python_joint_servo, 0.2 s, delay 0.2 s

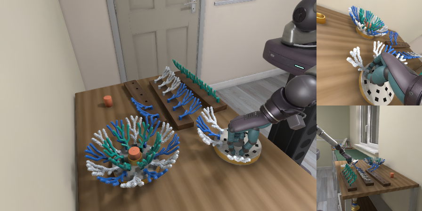R joints -85 70 -54 111 52 13 51, 470 211 40, 12 11 -99, 78 -63 3, 0, tips 16 38 124, 16 57 125, 7 45 63, -11 43 56, -22 42 51. Torso joints 729. Base. Camera 810 531 508, -25 -78 -57, -94 34 -6
arm.servo_j([-1.476, 1.227, -0.944, 1.944, 0.911, 0.228, 0.891])
arm.gripper.move(0.000)
arm.move_thumb(0.016, 0.038, 0.124)
arm.move_index(0.016, 0.057, 0.125)
arm.move_middle(0.007, 0.045, 0.063)
arm.move_ring(-0.011, 0.043, 0.056)
arm.move_little(-0.022, 0.042, 0.051)
torso.move(0.729)
base.move(0.000, 0.000, 0.000)

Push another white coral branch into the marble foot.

arm.servo_j([-1.483, 1.220, -0.952, 1.949, 0.902, 0.246, 0.890])
arm.move_thumb(0.018, 0.056, 0.117)
arm.move_index(0.020, 0.038, 0.117)
arm.move_middle(0.007, 0.044, 0.064)
arm.move_little(-0.021, 0.041, 0.051)
torso.move(0.727)
